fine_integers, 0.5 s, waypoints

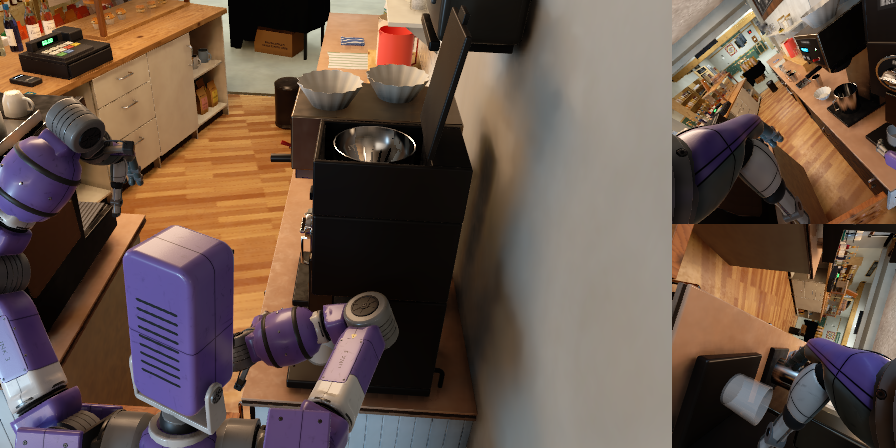R 503 -111 166, 46 -75 -48, 80 59 -15, 96, tips 15 -12 123, 21 104 125, 4 107 125, -13 106 122. L 447 193 588, 0 0 -100, -100 0 0, 96, tips 15 12 123, 21 -106 124, 4 -106 125, -13 -107 122. Camera -512 -245 1201, 83 2 -56, 5 -100 4
50300,-11095,16568,8846,19576,-7134,9600,1481,-1217,12291,2090,10444,12465,357,10664,12517,-1299,10637,12159,44686,19309,58763,22212,-22193,6,9600,1502,1207,12306,2109,-10565,12424,399,-10619,12530,-1253,-10691,12154

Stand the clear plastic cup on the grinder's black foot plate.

47944,-9781,19367,8461,20145,-7723,9600,1477,-1247,12332,2092,10575,12416,361,10678,12515,-1294,10651,12156,44705,19302,58723,22213,-22189,5,9600,1502,1207,12306,2109,-10565,12424,399,-10619,12530,-1253,-10691,12154
